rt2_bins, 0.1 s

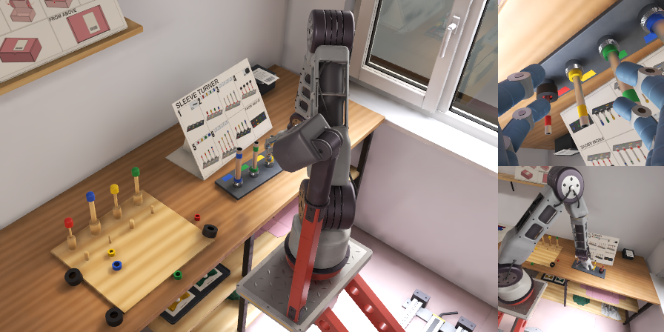R 618 -338 160, 41 -17 -89, 65 75 16, 62, tips 18 -39 147, 18 39 146, -18 39 147, -18 -39 147. Base. Camera -217 962 1425, 45 -61 -65, -77 -64 6

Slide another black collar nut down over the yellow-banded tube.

0 128 143 128 133 136 119 129 128 128 128 128 128 128 128 128 128 128 128 128 128 128 128
